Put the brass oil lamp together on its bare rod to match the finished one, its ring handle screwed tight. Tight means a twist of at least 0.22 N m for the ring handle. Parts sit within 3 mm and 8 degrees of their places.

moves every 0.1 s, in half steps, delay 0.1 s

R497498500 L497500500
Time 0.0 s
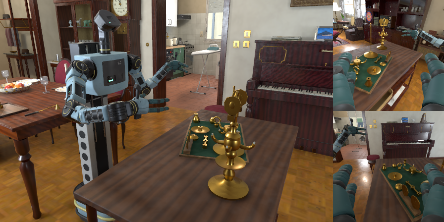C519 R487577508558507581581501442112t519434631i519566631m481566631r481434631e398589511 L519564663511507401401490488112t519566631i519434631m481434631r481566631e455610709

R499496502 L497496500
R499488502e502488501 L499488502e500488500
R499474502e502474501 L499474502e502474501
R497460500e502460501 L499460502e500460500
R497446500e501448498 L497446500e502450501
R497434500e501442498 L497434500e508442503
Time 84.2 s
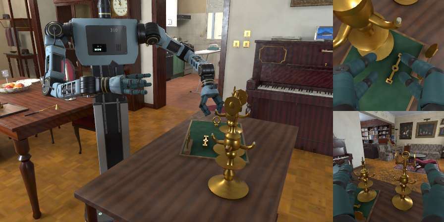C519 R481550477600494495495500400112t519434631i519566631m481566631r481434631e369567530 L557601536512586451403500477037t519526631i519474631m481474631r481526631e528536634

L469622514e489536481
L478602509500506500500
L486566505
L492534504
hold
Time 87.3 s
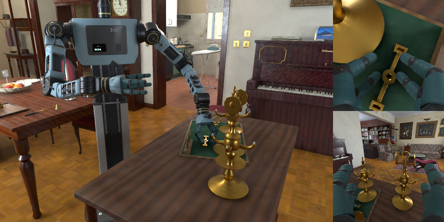C519 R481550477600494495495500400112t519434631i519566631m481566631r481434631e369566530 L552635533509587451402500482037t519526631i519474631m481480632r481520632e525550623

Lm500510498r500490498
Lm500511497r500489497
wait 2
L499472502
L499442502
L499402502
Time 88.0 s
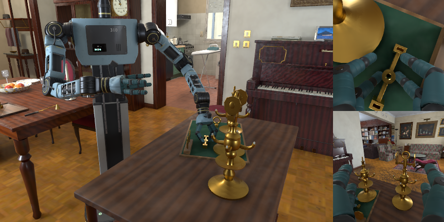C519 R481550477600494495495500400112t519434631i519566631m481566631r481434631e369566530 L552634533509587451402500482037t519526631i519474631m481484632r481518632e525550623

L496376502
L496358502500498500500
L496350499500496500500
L497350500500492500500e510452530
L498350499500492500500e506462525
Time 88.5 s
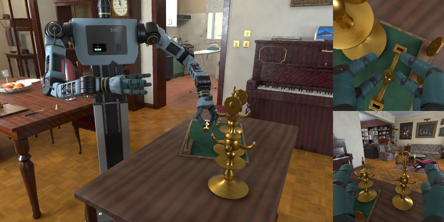C519 R481550477600494495495500400112t519434631i519566631m481566631r481434631e369566530 L552610533510586451402500480037t519526631i519474631m481484632r481517632e528540630

L502350497500490500500e506470515
L509350492500492500500e513476500
L521352483500492500500e524476485
L529356475500494500500e535472471
L542362464
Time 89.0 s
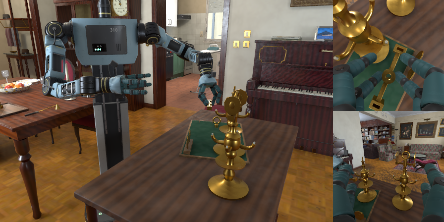C519 R481550477600494495495500400112t519434631i519566631m481566631r481434631e369566530 L555582531513586451403500474037t519526631i519474631m481484632r481517632e530534633

L551368456500496500500
L563376447
L569386442
L576406437
L576428437
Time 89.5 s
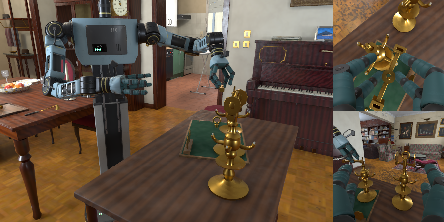C519 R481550477600494495495500400112t519434631i519566631m481566631r481434631e369566530 L566558522513587452404499473037t519526631i519474631m481484632r481517632e539526623

L564458446
L549480459
L530494478
hold
hold
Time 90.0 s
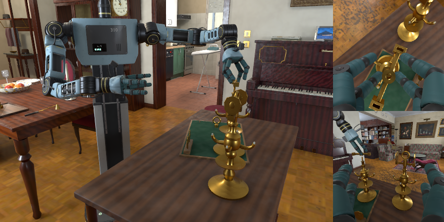C519 R481550477600494495495500400112t519434631i519566631m481566631r481434631e369566530 L577552512513587452404499473037t519526631i519474631m481484632r481517632e546513612

hold
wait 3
L495496504
L493496502
hold
hold
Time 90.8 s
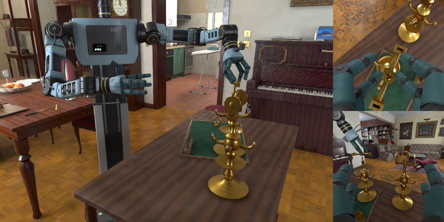C519 R481550477600494495495500400112t519434631i519566631m481566631r481434631e369566530 L577552512514587452404500472037t519526631i519474631m481484632r481517632e546512612

L496498502
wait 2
L496500505500498500500
L498504506
L498512506
L499518504
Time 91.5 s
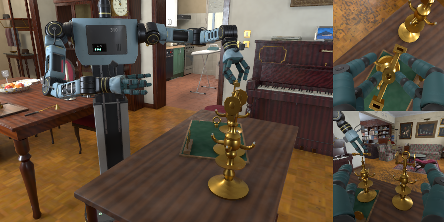C519 R481550477600494495495500400112t519434631i519566631m481566631r481434631e369566530 L577553512514587452404500472037t519526631i519474631m481484632r481517632e546513612

L498528503
L498536503
L496540502
L496538502
L496528502
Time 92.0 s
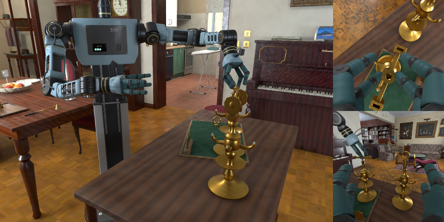C519 R481550477600494495495500400112t519434631i519566631m481566631r481434631e369566530 L577559513514587452404500472037t519526631i519474631m481484632r481517632e546514612

hold
hold
hold
hold
hold
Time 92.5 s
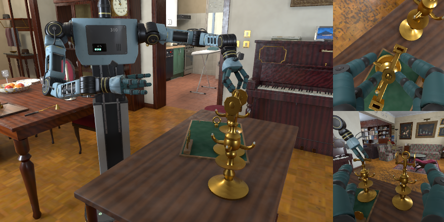C519 R481550477600494495495500400112t519434631i519566631m481566631r481434631e369566530 L577562513514587452404500472037t519526631i519474631m481484632r481517632e546514612

Lm500505499r500495499
Lm500499500r500501500
Lt500502500i500498500m500498500r500502500
Lt500505500i500495500m500496500r500504500
Lt500511500i500489500m500484499r500516499
Lt500521500i500479500m500471498r500528498
Lt500519500i500480500m500472498r500527498
Lt500511500i500488500m500481499r500518499
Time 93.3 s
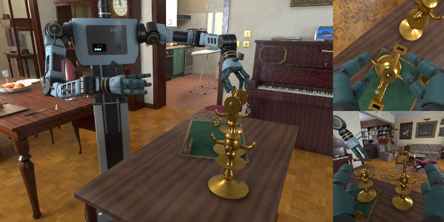C519 R481550477600494495495500400112t519434631i519566631m481566631r481434631e369566530 L577563513514587452404500472065t519541631i519460632m481465632r481536632e546514612

Lm500492499
hold
Lr500501500
L498494503
L498484503
L496466502
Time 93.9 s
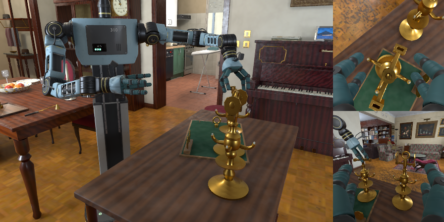C519 R481550477600494495495500400112t519434631i519566631m481566631r481434631e369566530 L577562513514587452404500472079t519548631i519453631m481452631r481548631e546514612

L493464522503496500500
L489482557509490502500e487532530
L485512592514484505500e475556549
L485540615518480506500e464564563
L486558623520480507500e457564566
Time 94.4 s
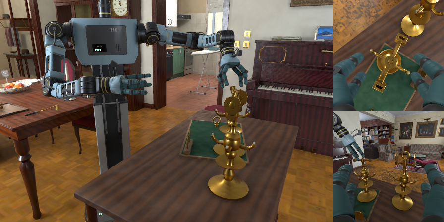C519 R481550477600494495495500400112t519434631i519566631m481566631r481434631e369566530 L576560521515589456406500467079t519548631i519453631m481452631r481548631e544518616

L490572621520480507500e454556563
L494582619518480509500
L498588614518480509500
L501592614518480509500
L503594611518480509500e448546541
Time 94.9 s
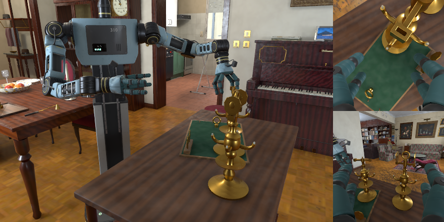C519 R481550477600494495495500400112t519434631i519566631m481566631r481434631e369566530 L575575544515594469411499455079t519548631i519453631m481452631r481548631e535530629

L504596609517482508500
L504598606516482509500
L505600605516482509500
L505600605516482509500
L506602600516482509500
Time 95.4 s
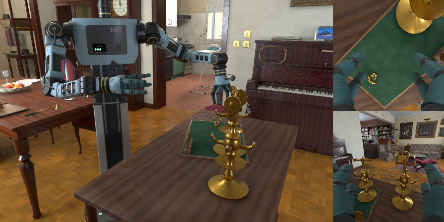C519 R481550477600494495495500400112t519434631i519566631m481566631r481434631e369566530 L577594565512597480417499444079t519548631i519453631m481452631r481548631e525538637

L507604599517480511500
L507608593517478513500
L506612588517476513500e501514488
L507608573519476515500e510514477
L506594555517478513500e519514469
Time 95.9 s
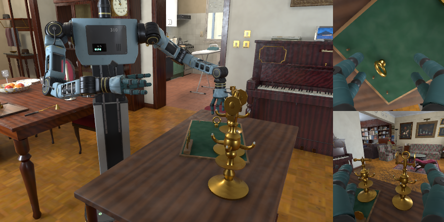C519 R481550477600494495495500400112t519434631i519566631m481566631r481434631e369566530 L579615583506600492426499433079t519548631i519453631m481452631r481548631e521541638

L503570535514482511500
L501540518
hold
hold
hold
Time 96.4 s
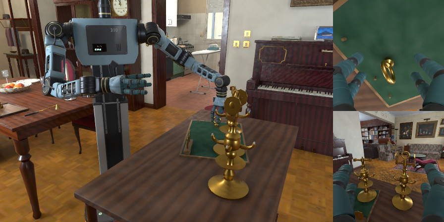C519 R481550477600494495495500400112t519434631i519566631m481566631r481434631e369566530 L580626589500600500433500426079t519548631i519453631m481452631r481548631e524543633

hold
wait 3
L500498500
hold
hold
hold
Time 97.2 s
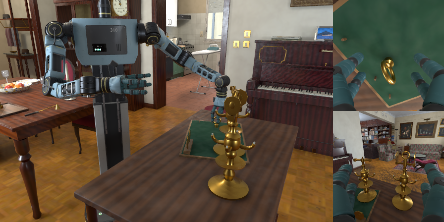C519 R481550477600494495495500400112t519434631i519566631m481566631r481434631e369566530 L580626589500600500433500426079t519548631i519453631m481452631r481548631e524543633

hold
L499518502
L499536502
L499550502
L497550500
L497544500
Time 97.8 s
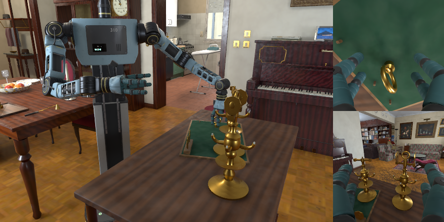C519 R481550477600494495495500400112t519434631i519566631m481566631r481434631e369566530 L580632589500600500433500426079t519548631i519453631m481452631r481548631e524545631

L497534500
L497522500
hold
hold
hold
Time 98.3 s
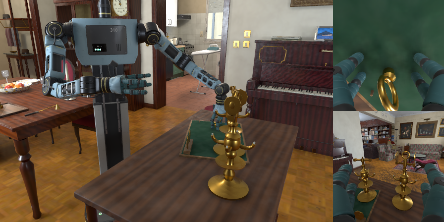C519 R481550477600494495495500400112t519434631i519566631m481566631r481434631e369566530 L580638588500600500433500426079t519548631i519453631m481452631r481548631e524548628

hold
Lm500508500r500492500
Lm500514501r500486501
Lm500510502r500489502
Lm500508502r500490502
Lm500508502r500491501
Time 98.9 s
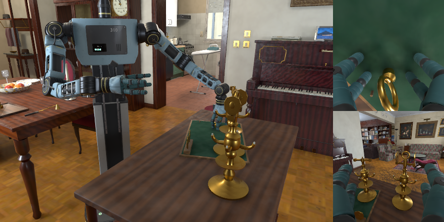C519 R481550477600494495495500400112t519434631i519566631m481566631r481434631e369566530 L580638588500600500433500426079t519548631i519453631m481462632r481538633e524548628

Lm500509501r500489500
Lm500510501r500489500
Lm500511500r500489500
Lm500511500r500490500
Lm500511499r500489499
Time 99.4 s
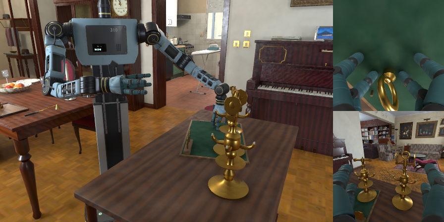C519 R481550477600494495495500400112t519434631i519566631m481566631r481434631e369566530 L580638588500600500433500426079t519548631i519453631m481474634r481524633e524548628

Lm500512498r500489499
Lm500513497r500489498
Lm500514496r500489498
Lr500488497
L499494502r500488496
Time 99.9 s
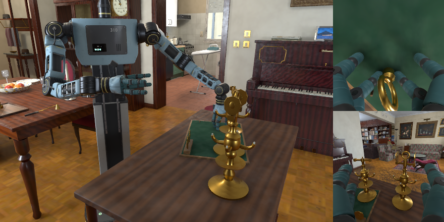C519 R481550477600494495495500400112t519434631i519566631m481566631r481434631e369566530 L580638588500600500433500426079t519548631i519453631m481483633r481517634e524548628

L498472499
L499440494500498500500r500487496
L499404482500492500500
L499378469500488500500e513460525
L499364459500486500500e517460518
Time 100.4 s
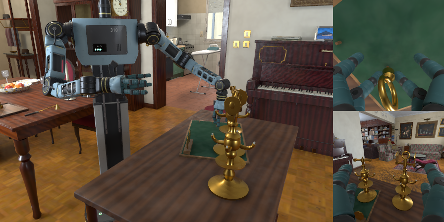C519 R481550477600494495495500400112t519434631i519566631m481566631r481434631e369566530 L580629587500600500434500425079t519548631i519453631m481483633r481517634e524546631

L499358452500484500500e521462509
L499356449499484502500e523468500
L500356447499484502500e527470491
L500356447500484503500e532470484
L500356444502482501500e537470475
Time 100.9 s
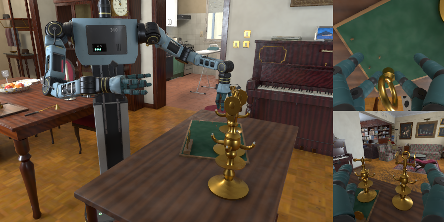C519 R481550477600494495495500400112t519434631i519566631m481566631r481434631e369566530 L581602577501600499442500418079t519548631i519453631m481483633r481517634e527539633

L499358439502482501500e544466466
L498360433500482500500e548460457
L499366426499482502500
L499370416499482502500
L499380406500480500500
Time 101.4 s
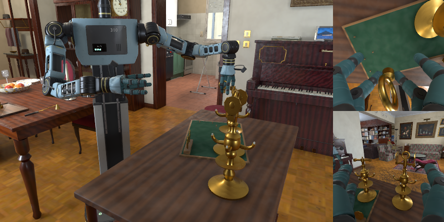C519 R481550477600494495495500400112t519434631i519566631m481566631r481434631e369566530 L581575565500600499453500412079t519548631i519453631m481483633r481517634e535532627

L499390396500480500500
L499406386500480500500
L499422376500482500500
L501438367500480500500
L501454364498478499500e513342374
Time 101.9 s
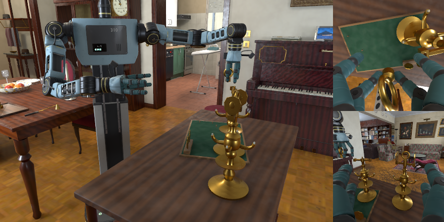C519 R481550477600494495495500400112t519434631i519566631m481566631r481434631e369566530 L581557543500600501464501407079t519548631i519452631m481483633r481517634e545515612

L501472364498478499500e495372362
L499490370496478499500e485418362
L494504392496482499500
L495512421496488499500
L495510454496492499500
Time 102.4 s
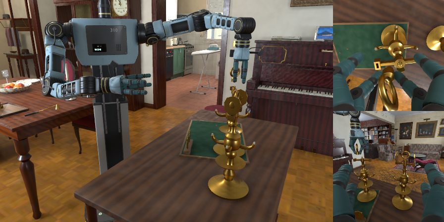C519 R481550477600494495495500400112t519434631i519566631m481566631r481434631e369567530 L582553519500600501477501403079t519548631i519452631m481483633r481517634e546491588

hold
hold
hold
hold
hold
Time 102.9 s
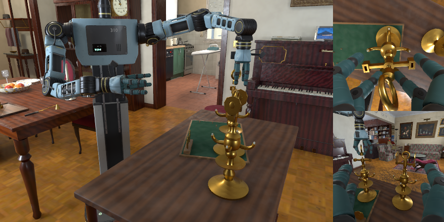C519 R481550477600494495495500400112t519434631i519566631m481566631r481434631e369567530 L581555515500600500480500402079t519548631i519452631m481483633r481517634e544490582

L496502502497496498500
L495504504495494494500
L494510505
L492512504
L495518504498498499500
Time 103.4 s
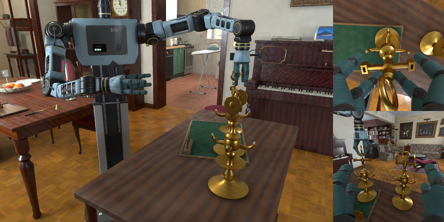C519 R481550477600494495495500400112t519434631i519566631m481566631r481434631e369567530 L581556515502600498482498402079t519548631i519452631m481483633r481517634e545490584

L496520502500500500500
L496516499500514500500
L495508496500530500500
L494500495500542500500
L494500495501548498500
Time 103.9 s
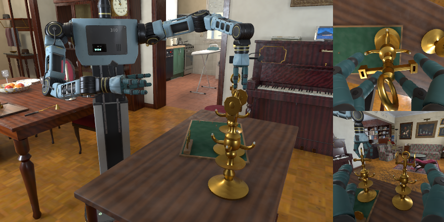C519 R481550477600494495495500400112t519434631i519566631m481566631r481434631e369567530 L581559514502600497474498403079t519548631i519452631m481483633r481517634e545491584

L492500494501552498500
L492500494501552498500
L492500494501552498500
L492500494501552498500
L491500496501552498500e496492489
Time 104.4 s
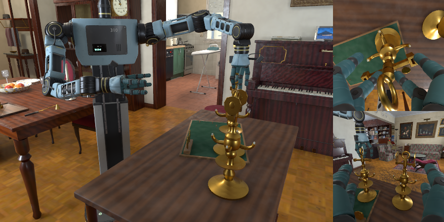C519 R481550477600494495495500400112t519434631i519566631m481566631r481434631e369567530 L580559513502600498443499418079t519548631i519452631m481483633r481516634e545491582

L491500496501550498500
L492500497500536497500
hold
L496500502498510499500
L496500502500504500500
